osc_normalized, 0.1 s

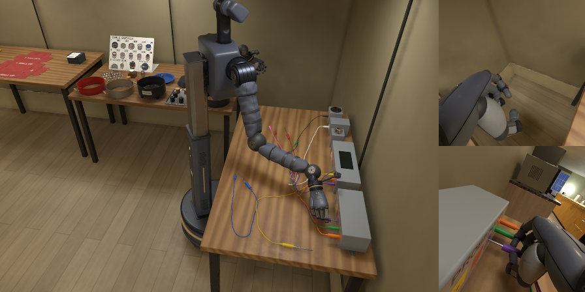R 228 -810 883, 8 -46 -88, -46 -80 37, 1, tips 13 35 106, 18 57 109, 7 45 62, -10 43 56, -22 42 51. L 438 352 1025, 14 -31 -94, -91 -42 0, 12, tips 17 -27 107, 17 -66 108, 6 -44 74, -10 -40 66, -21 -39 60. Base. Camera -515 -1591 2032, 25 76 -60, 95 -32 -1

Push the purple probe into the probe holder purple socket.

[0.040, -0.006, -0.002, 0.000, 0.000, 0.000, 1.00, 0.000, 0.000, 0.000, 0.000, 0.000, 0.000, 0.000, 0.000, 0.000, 0.000, 0.000, 0.000, 0.000, 0.000, 0.000, 0.000, 0.000, 0.000, 0.000, 0.000, 0.000, 0.74, 0.000, 0.000, 0.000, 0.000, 0.000, 0.000, 0.000, 0.000, 0.000, 0.000, 0.000, 0.000, 0.000, 0.000, 0.000, 0.000, 0.000, 0.000]
